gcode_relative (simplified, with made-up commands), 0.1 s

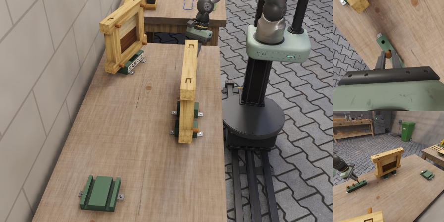R 387 -369 132, 29 -15 -95, -43 -90 1, 16. Base. Camera 1828 -258 1006, -75 -12 -65, -17 99 0

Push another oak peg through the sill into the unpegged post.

G91 G1 X7.3 Y7.6 Z6.0 A-3.1 B1.4 C1.4 S0.0
